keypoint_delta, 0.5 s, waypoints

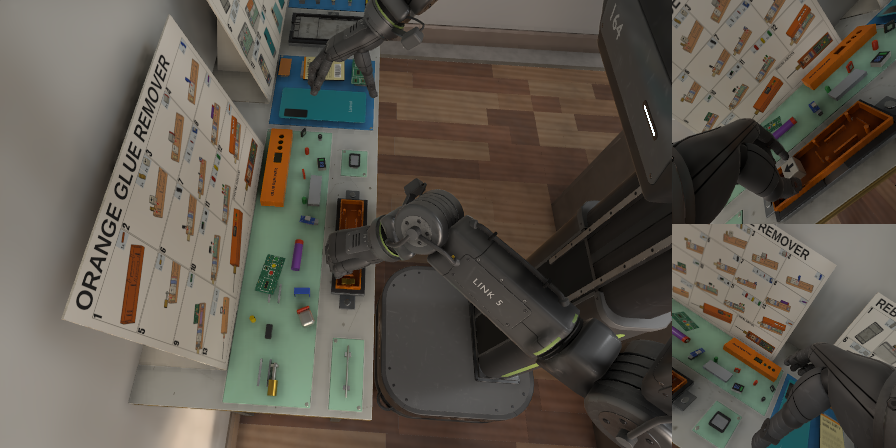R 25 543 524, -1 98 -21, -100 0 7, 81, tips 13 -10 103, 18 89 104, 3 90 105, -11 90 102, -24 88 86. L 32 655 264, 0 100 0, 100 0 -5, 15, tips 12 -19 105, 13 -58 106, 5 -36 62, -9 -34 55, -18 -33 50. Base. Camera 687, 2 89 45, 100 -2 0

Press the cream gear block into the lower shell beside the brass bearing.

R500500500499500500499500500t500500500i500500500m500500500r500500500l500500500 L500501500484500500514500499t501490498i501511497m500500499r500500499l500500499 B500500500
